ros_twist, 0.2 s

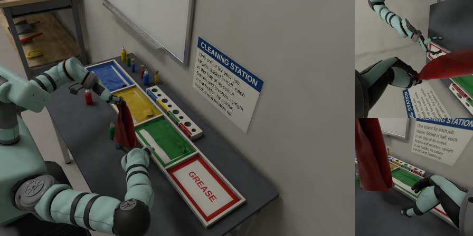R 467 -136 164, -6 54 -84, 99 12 1, 53, tips 12 7 105, 18 71 106, 4 72 106. L 466 6 352, 77 -1 -64, 1 100 0, 0, tips 13 -40 103, 18 -44 106, 3 -38 102. Base. Camera 104 -780 1066, 47 56 -68, 80 -59 7

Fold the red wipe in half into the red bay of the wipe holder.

right_twist: {linear: {x: 0.000, y: 0.000, z: 0.000}, angular: {x: 0.00, y: 0.00, z: 0.00}}
right_gripper: {position: 0.053}
right_thumb: {thumb_x: 0.000, thumb_y: 0.000, thumb_z: 0.000}
right_index: {index_x: 0.000, index_y: 0.000, index_z: 0.000}
right_middle: {middle_x: 0.000, middle_y: 0.000, middle_z: 0.000}
left_twist: {linear: {x: 0.000, y: 0.000, z: 0.000}, angular: {x: 0.00, y: 0.00, z: 0.00}}
left_gripper: {position: 0.000}
left_thumb: {thumb_x: 0.000, thumb_y: 0.000, thumb_z: 0.000}
left_index: {index_x: 0.000, index_y: 0.000, index_z: 0.000}
left_middle: {middle_x: 0.000, middle_y: 0.000, middle_z: 0.000}
cmd_vel: {linear: {x: 0.000, y: 0.000}, angular: {z: 0.00}}
